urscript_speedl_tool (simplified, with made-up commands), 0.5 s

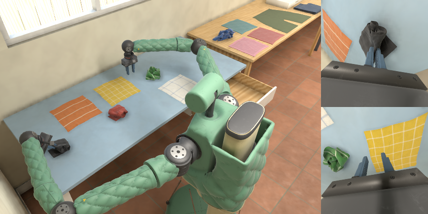R -230 1066 1614, 0 100 1, -76 1 -66, 38. L -641 1171 995, 22 84 50, -35 54 -76, 7. Base. Camera 2031, -1 66 75, 100 1 0

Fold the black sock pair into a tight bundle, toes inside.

right: speedl(in_tool([0.000, 0.000, 0.000, 0.00, 0.00, 0.00]), a=5)
right: rq_move(166)
left: speedl(in_tool([-0.002, 0.017, 0.008, 0.07, -0.01, -0.04]), a=5)
left: rq_move(245)
set_base([0.000, 0.000, 0.000])
